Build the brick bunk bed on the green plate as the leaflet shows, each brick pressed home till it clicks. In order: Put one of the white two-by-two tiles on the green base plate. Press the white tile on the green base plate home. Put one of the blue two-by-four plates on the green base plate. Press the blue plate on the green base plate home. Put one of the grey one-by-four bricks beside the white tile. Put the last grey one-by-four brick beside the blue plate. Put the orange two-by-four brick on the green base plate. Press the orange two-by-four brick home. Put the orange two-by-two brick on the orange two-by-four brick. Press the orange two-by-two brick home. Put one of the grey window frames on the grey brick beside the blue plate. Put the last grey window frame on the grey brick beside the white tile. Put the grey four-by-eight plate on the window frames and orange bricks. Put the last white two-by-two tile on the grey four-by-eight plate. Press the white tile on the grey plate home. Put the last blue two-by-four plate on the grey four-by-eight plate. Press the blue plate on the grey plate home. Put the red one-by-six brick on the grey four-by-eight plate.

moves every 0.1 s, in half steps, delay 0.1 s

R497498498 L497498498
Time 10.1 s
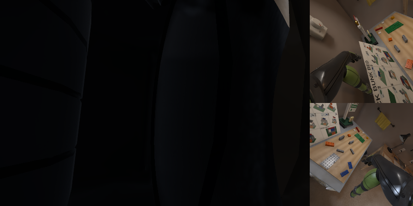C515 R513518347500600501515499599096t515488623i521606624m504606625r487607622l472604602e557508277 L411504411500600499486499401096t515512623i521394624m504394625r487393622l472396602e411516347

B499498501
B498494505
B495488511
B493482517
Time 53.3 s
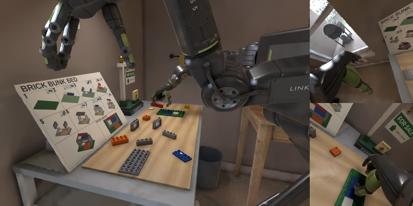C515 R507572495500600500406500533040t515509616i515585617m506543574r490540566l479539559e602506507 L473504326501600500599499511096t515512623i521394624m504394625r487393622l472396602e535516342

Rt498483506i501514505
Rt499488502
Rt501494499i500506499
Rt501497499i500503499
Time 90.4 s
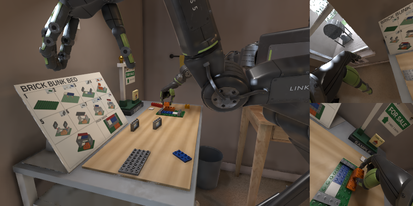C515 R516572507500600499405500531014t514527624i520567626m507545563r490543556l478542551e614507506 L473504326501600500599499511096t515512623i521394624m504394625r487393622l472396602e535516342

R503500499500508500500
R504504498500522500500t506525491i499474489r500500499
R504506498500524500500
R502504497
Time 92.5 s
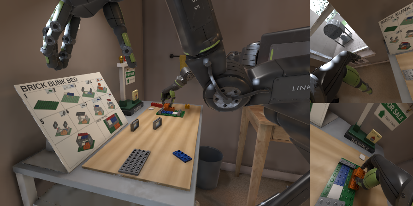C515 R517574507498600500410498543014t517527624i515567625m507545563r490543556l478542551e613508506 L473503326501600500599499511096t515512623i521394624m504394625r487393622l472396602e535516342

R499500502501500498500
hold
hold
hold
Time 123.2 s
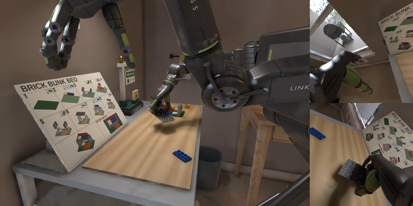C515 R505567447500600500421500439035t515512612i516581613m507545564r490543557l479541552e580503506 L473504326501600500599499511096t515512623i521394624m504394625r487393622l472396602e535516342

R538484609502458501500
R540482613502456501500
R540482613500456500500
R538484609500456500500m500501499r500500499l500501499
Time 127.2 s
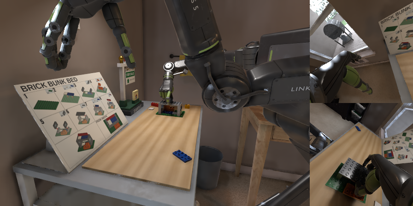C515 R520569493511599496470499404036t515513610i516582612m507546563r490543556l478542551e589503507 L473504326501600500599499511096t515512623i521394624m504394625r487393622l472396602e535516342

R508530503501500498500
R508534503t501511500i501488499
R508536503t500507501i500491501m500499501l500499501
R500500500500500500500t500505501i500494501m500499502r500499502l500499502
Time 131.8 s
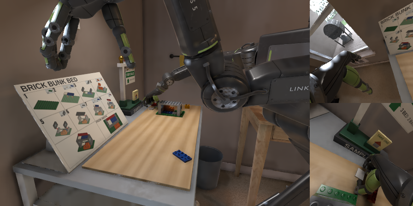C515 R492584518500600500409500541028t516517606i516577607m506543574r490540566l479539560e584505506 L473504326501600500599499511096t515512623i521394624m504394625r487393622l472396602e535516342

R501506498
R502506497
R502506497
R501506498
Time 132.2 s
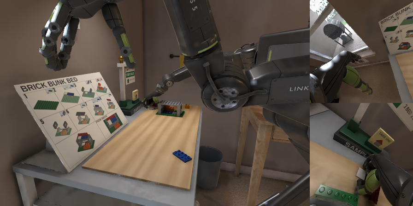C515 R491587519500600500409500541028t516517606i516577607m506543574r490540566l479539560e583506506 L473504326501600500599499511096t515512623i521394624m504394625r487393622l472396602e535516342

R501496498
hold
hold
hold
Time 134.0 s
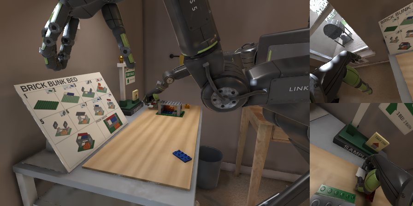C515 R492580518500600500409500542015t517525607i518567607m506544570r490541562l478540556e586504507 L473504326501600500599499511096t515512623i521394624m504394625r487393622l472396602e535516342

R567418451500494500500t501507497i501492497m500500498l501500498
R585444437500492500500
R595468429498492499500t500509497i501491497m500501498r500501498
R598486426498492499500e587476488
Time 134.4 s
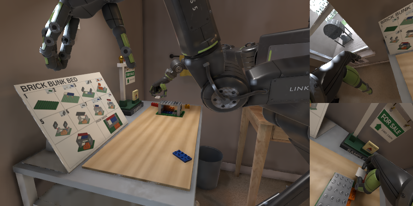C515 R503565511499600501408499539015t518525607i517567608m506544568r490541560l479540554e602497507 L473504326501600500599499511096t515512623i521394624m504394625r487393622l472396602e535516342

R595498426498492499500t500510496i502490496m500501498r500501498l500501499
R584502436498492499500
R559516455498494499500t500512495i502489495m500500498r500501498l500501498
R531524475
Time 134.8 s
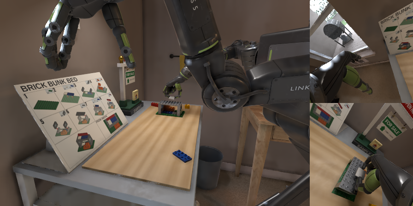C515 R524562494499600501405499533016t517525607i517567608m506545565r490542558l478541553e619492504 L473504326501600500599499511096t515512623i521394624m504394625r487393622l472396602e535516342

R512518489
hold
R501500498
hold
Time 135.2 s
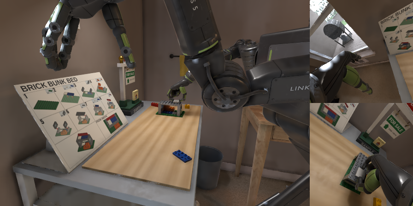C515 R528565491499600500405499531016t517525607i517567608m506545564r490543557l478542551e621491504 L473504326501600500599499511096t515512623i521394624m504394625r487393622l472396602e535516342

hold
R497500501493498503500
R495504504487498506500
R497504505488500507500
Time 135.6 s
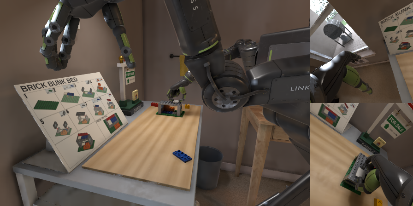C515 R528566491498600496405500531016t517525607i517567608m506545564r490543557l478542551e621491504 L473504326501600500599499511096t515512623i521394624m504394625r487393622l472396602e535516342

R499504502495500504500
hold
R499500497t501512495i502488494m500501499r500500499l500500499
hold
R502500497
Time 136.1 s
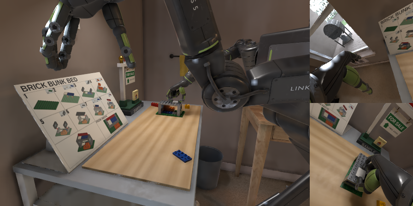C515 R527567492496600493405499530016t517525607i517567608m506545564r490543557l478542551e621491503 L473504326501600500599499511096t515512623i521394624m504394625r487393622l472396602e535516342

hold
R504502498
R503502499
hold
R503506499
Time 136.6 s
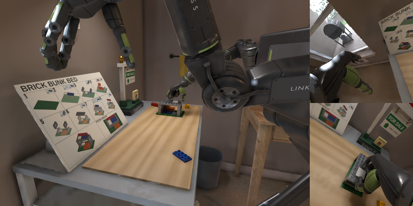C515 R527567492496600493405499530016t517525607i517567608m506546563r490543556l478542551e622491503 L473504326501600500599499511096t515512623i521394624m504394625r487393622l472396602e535516342

R504510498
R504514498
R506518499
R506520499
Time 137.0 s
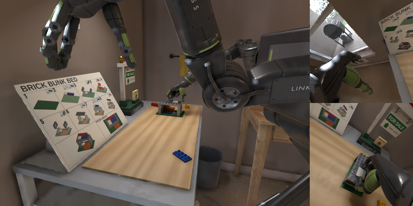C515 R527568492496600493405498530016t517525606i517568607m506546563r490543556l478542551e621491503 L473504326501600500599499511096t515512623i521394624m504394625r487393622l472396602e535516342

R506518499
R501498498500500500500t500510498i502488496
R500498500499500497500
hold
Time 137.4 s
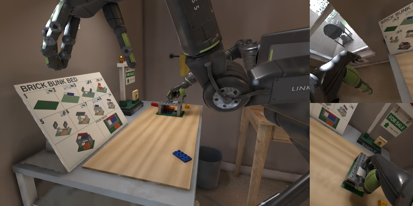C515 R528568491495600492405498530015t518527605i517567608m506546563r490543556l478542551e622491503 L473504326501600500599499511096t515512623i521394624m504394625r487393622l472396602e535516342

R501500498
hold
hold
R501498498t500508497i501491496
R501496498t500503499i500497499
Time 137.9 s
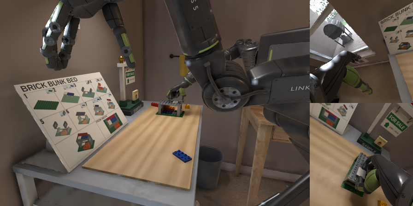C515 R527568492496600492405498530015t518526606i517567608m506546563r490543556l478542551e621491503 L473504326501600500599499511096t515512623i521394624m504394625r487393622l472396602e535516342

Rt500499500i500501500
R500494500t500496500i500503500
R501486498t500494501i500504499
R507480497
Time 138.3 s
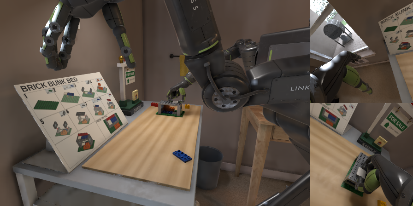C515 R528568492496600492405499530017t517525606i517568608m506546563r490543556l478542551e621491503 L473504326501600500599499511096t515512623i521394624m504394625r487393622l472396602e535516342

R526486491t499499500i499503500m500499504r500498502l500499501
R539498488t499500500m500500506r500498506l501498505
R531504489m500500506r500500505l501499504
R513506494m500500506r500499503l500500505
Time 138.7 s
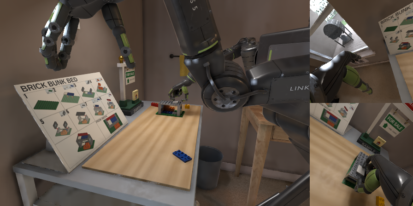C515 R532566491496600493405498530022t517521606i517572608m506545566r490541558l478540552e626489501 L473504326501600500599499511096t515512623i521394624m504394625r487393622l472396602e535516342

R503512499m500499505r500500502l500499504
R503518499r500500502l500499504
R506520499m500499502r500500502
R507522497499500497500i500501501r500500502l501500501
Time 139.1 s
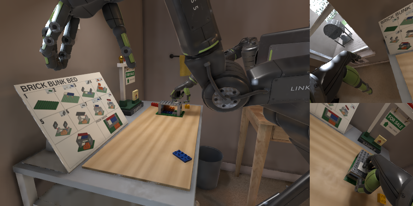C515 R533567490496600492405498530022t517521606i517572607m506544572r490541562l478539557e627489501 L473504326501600500599499511096t515512623i521394624m504394625r487393622l472396602e535516342

R508522498i500501502r500500502
R508522498i499501504r500500502
R508522498
R508518498i499500506r500499501
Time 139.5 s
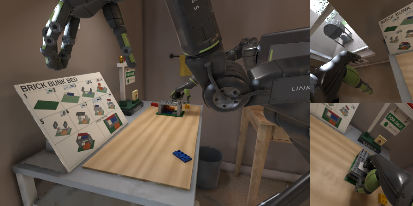C515 R533569490494600493405496530022t517521606i517573604m506544574r490541565l479539559e627490501 L473504326501600500599499511096t515512623i521394624m504394625r487393622l472396602e535516342

R504496498i499501507
R499476497
R498478499i499501505
Ri500499500
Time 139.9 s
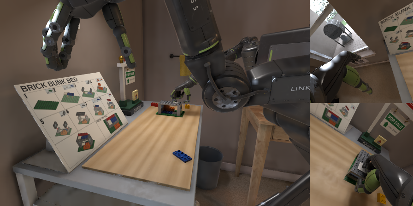C515 R534567490496600492405498530022t517521606i516573610m506544574r490540566l479539559e627488501 L473504326501600500599499511096t515512623i521394624m504394625r487393622l472396602e535516342

Ri500499497
hold
R499494494t500497500i500504498
R489486483503496499500t500496500l500500501e497510505
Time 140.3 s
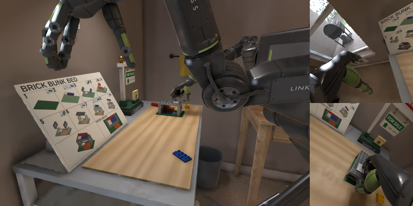C515 R533565490497600492405499530022t517521607i516572609m506544574r490540566l479539559e627487501 L473504326501600500599499511096t515512623i521394624m504394625r487393622l472396602e535516342

R478480464503492499500e483514511
R462490431503484499500
R451508405504476501500
R447516388504472501500
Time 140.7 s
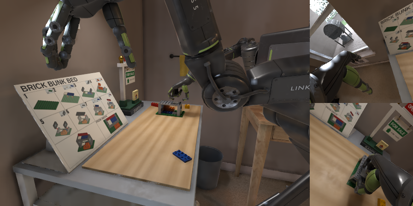C515 R530563485497600493403499526027t517518607i516576608m506544574r490540566l479539560e622490503 L473504326501600500599499511096t515512623i521394624m504394625r487393622l472396602e535516342

R452516384504472501500
R461516382504470501500
R468518382504470501500
R475518380503470499500
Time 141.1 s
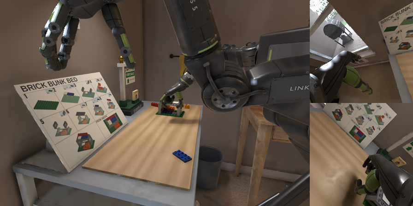C515 R518567458498600496400498502028t517517607i516576608m506544574r490540566l479539560e599498508 L473504326501600500599499511096t515512623i521394624m504394625r487393622l472396602e535516342

R483518378503470499500
R491518376503470499500
R498516376503470499500e389542457
R507516375503470499500e390540446
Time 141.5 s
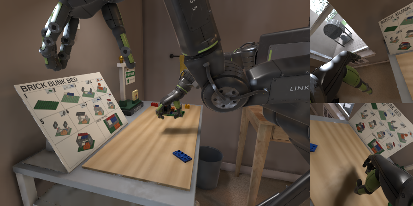C515 R513572432500600498402499480028t517517607i516576608m506544574r490540566l479539560e573509503 L473504326501600500599499511096t515512623i521394624m504394625r487393622l472396602e535516342

R513516376504472501500e395540437
R521518379502472501500e408544429
R527518381500472500500e417542423
R530518390500474500500e429538423
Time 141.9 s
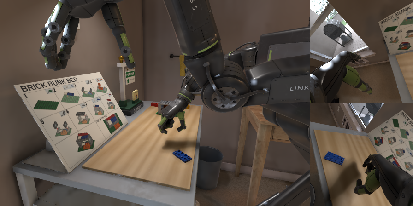C515 R515576404500600500409500459028t517517607i516576608m506544574r490540566l479539560e550518490 L473504326501600500599499511096t515512623i521394624m504394625r487393622l472396602e535516342

R532518401500476500500e443536426
R524524435500484500500e468530447
R513528466
R506518487499498502500
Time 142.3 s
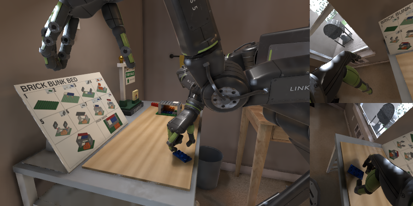C515 R520580385500600501417501445028t517517607i516576608m506544574r490540566l479539560e538525474 L473504326501600500599499511096t515512623i521394624m504394625r487393622l472396602e535516342

hold
hold
hold
hold
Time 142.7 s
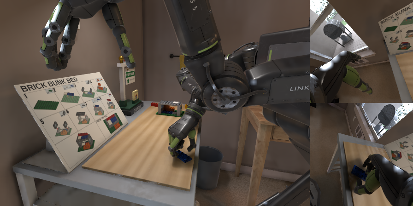C515 R521583383500600500417500444028t517517607i516576608m506544574r490540566l479539560e538528473 L473504326501600500599499511096t515512623i521394624m504394625r487393622l472396602e535516342

R498502499
R494504498
R494506498
R497508498
R501508498
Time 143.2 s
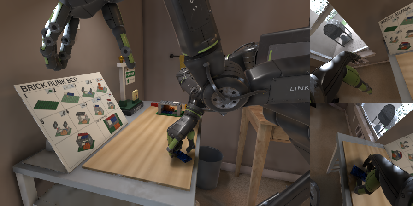C515 R520585383500600500417500444028t517517607i516576608m506544574r490540566l479539560e538528473 L473504326501600500599499511096t515512623i521394624m504394625r487393622l472396602e535516342

R503508499
R501508498
R501510498
R501498498
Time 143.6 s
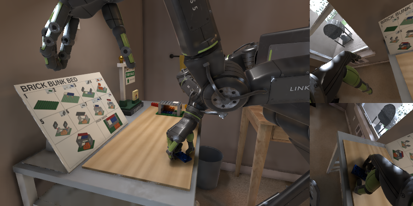C515 R520587383500600500417500444028t517517606i516576607m506544574r490540566l479539560e539529473 L473504326501600500599499511096t515512623i521394624m504394625r487393622l472396602e535516342

hold
R501498498
hold
hold
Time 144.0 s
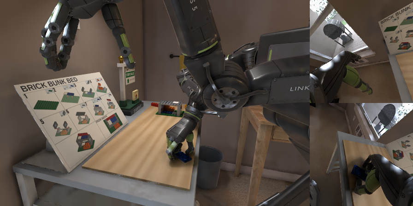C515 R520587383500600500417500444028t516517606i516576608m506544574r490540566l479539560e538529473 L473504326501600500599499511096t515512623i521394624m504394625r487393622l472396602e535516342

hold
R504496498500498500500t500502500i500497500
R507494497t501512500i501488500
hold
Rt500502500i500499500
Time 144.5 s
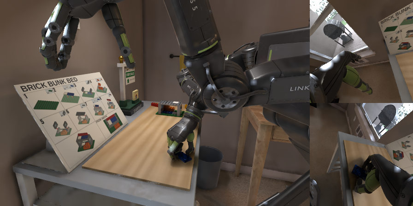C515 R520586383500600500418500443018t517523607i517569608m506544574r490540566l479539560e539529473 L473504326501600500599499511096t515512623i521394624m504394625r487393622l472396602e535516342

Rt500501498i500500498m500500499r500500499l500500498
Rm500500497r500500498
Rt500503499i500496499r500500497l500500497
R503494499t500503499i500496499m500500497r500500497
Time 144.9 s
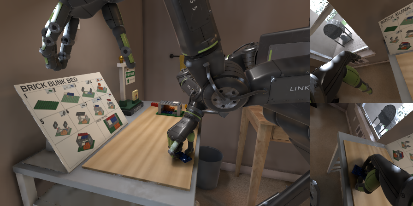C515 R520586383500600500418500443016t517525605i517568606m506544572r490540564l479539558e539529473 L473504326501600500599499511096t515512623i521394624m504394625r487393622l472396602e535516342

R504474505t501505499i501495499m500500497l501500497
R501454517500498500500t501506498i501494498m500500497r500501498l501501498
R500448550500492500500t500507498i501493498m500500497r500501498l500501498
R498454585500486500500i501492498r500501498l500501498
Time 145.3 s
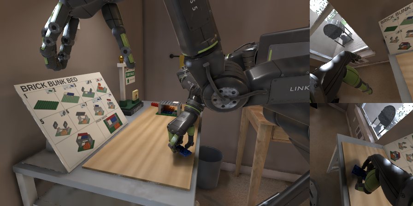C515 R520580386500600500419500442015t518526606i517568607m506544568r491540561l479540555e539526475 L473504326501600500599499511096t515512623i521394624m504394625r487393622l472396602e535516342

R498466607500482500500t500508497i501491497m500500498r499501498
R498474611500482500500t501509497m500501498r499501498l500501498
R496478610500482500500t501510497i502490496
R495482612500482500500t501511496i502489495m500501498r500501498
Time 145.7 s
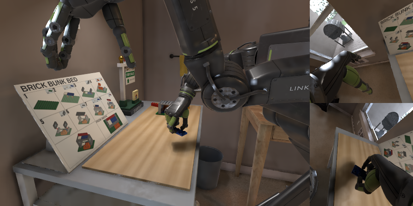C515 R520573409500600500427500432015t517526606i517568608m506544566r490541559l478541553e557513495 L473504326501600500599499511096t515512623i521394624m504394625r487393622l472396602e535516342

R495482612500480500500
R494482614499480502500
R494482614499482502500t500512495i502488495m500500499r500501498l500501499
R497482613502482501500
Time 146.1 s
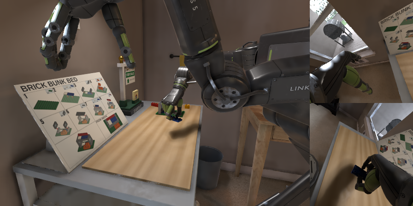C515 R518570434500600500437500422016t517526607i517567608m506545564r490542557l478541552e581505506 L473504326501600500599499511096t515512623i521394624m504394625r487393622l472396602e535516342

R497482613502480501500
R498484611503478499500
R496482610503480499500e527498503
R497482613500480500500e515502503
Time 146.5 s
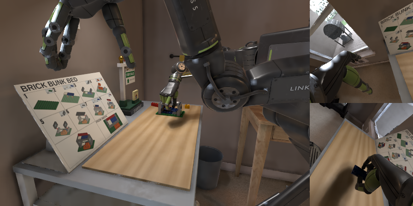C515 R518566459500600500449500414016t517526607i517568608m506545563r490543556l478542551e594501508 L473504326501600500599499511096t515512623i521394624m504394625r487393622l472396602e535516342

R498482611500480500500e503504502
R498482611502480501500e493502500
R498486604502480501500e483504501
R498490590502484501500
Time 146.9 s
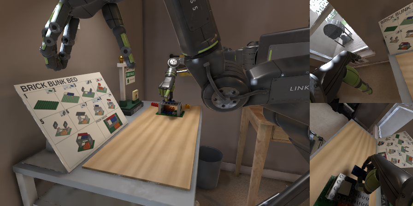C515 R517563484500600499462499407016t517526607i517568608m506545563r490543556l478542551e596501508 L473504326501600500599499511096t515512623i521394624m504394625r487393622l472396602e535516342

R499506559503490499500
R500518529503494499500
R502516508
hold
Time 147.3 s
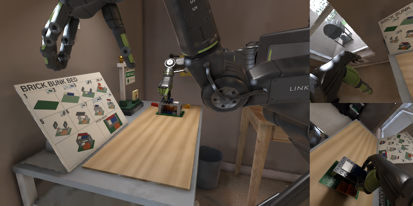C515 R516564495500600499469499405016t517526607i517568608m506545563r490543556l478542551e592502507 L473504326501600500599499511096t515512623i521394624m504394625r487393622l472396602e535516342

hold
hold
R501498496
R500500493
R500502493
